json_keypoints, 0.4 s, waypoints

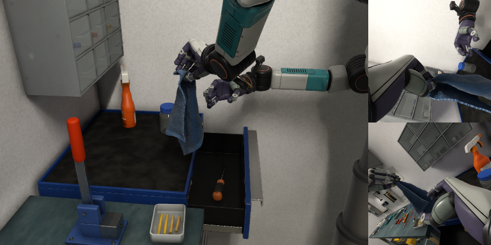R 406 205 359, -52 85 -13, 85 53 6, 45, tips 15 17 122, 21 77 123, 4 77 123, -12 78 120, -28 80 107. L 392 349 472, 73 15 -67, -54 72 -43, 0, tips 16 -39 122, 19 -54 121, 5 -51 124, -13 -48 119, -28 -50 106. Camera -232 933 765, 66 -60 -45, -68 -73 -2
{"right": {"points": [468.2, 103.2, 374.8, 378.4, 187.4, 356.9, 433.5, 221.8, 360.9], "thumb": [15.3, 17.3, 122.1], "index": [21.2, 77.4, 123.1], "middle": [4.0, 77.4, 122.9], "ring": [-12.4, 78.1, 119.8], "little": [-27.6, 80.1, 106.8]}, "left": {"points": [304.4, 331.4, 552.5, 386.1, 356.3, 467.6, 397.0, 341.8, 476.2], "thumb": [16.3, -39.1, 122.0], "index": [19.0, -53.9, 120.7], "middle": [4.6, -50.7, 123.5], "ring": [-12.7, -47.6, 119.2], "little": [-27.6, -50.2, 105.8]}}

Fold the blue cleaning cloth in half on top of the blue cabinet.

{"right": {"points": [465.7, 127.7, 332.9, 370.5, 207.5, 339.3, 424.4, 244.4, 345.0], "thumb": [15.3, 17.2, 122.1], "index": [21.2, 77.5, 123.1], "middle": [4.0, 77.4, 123.0], "ring": [-12.4, 77.9, 119.8], "little": [-27.6, 80.0, 107.1]}, "left": {"points": [292.9, 333.5, 550.2, 380.1, 351.1, 469.0, 389.0, 335.4, 477.5], "thumb": [19.4, -69.1, 105.9], "index": [20.0, -36.0, 113.3], "middle": [5.0, -41.1, 118.6], "ring": [-12.6, -48.0, 118.9], "little": [-27.7, -50.3, 105.8]}}
